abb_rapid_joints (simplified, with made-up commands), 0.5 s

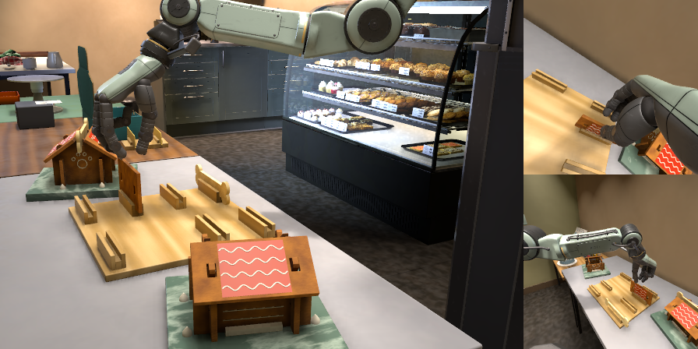R joints 34 22 77 18 -70 -28, 635 -275 136, -4 6 -100, 99 -12 -4, 18, tips 19 37 149, 31 74 150, 8 74 150, -13 48 80. Torso joints 822. Camera 898 668 371, -47 -83 -29, -87 49 1
MoveAbsJ [33.7,21.7,77.5,18.3,-69.6,-27.9], v10, fine, tool0;
g_MoveTo 18.2;
Set_thumb [19.4,37.1,148.8];
Set_index [30.8,74.4,150.2];
Set_middle [8.5,74.4,150.1];
Set_ring [-13.4,48.4,79.7];
Set_torso [821.6];

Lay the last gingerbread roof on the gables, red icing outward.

MoveAbsJ [35.4,22.4,74.5,21.6,-66.8,-37.1], v40, fine, tool0;
Set_thumb [19.6,37.1,148.7];
Set_index [30.8,74.5,150.2];
Set_middle [8.5,74.5,150.1];
Set_ring [-13.4,48.3,79.8];
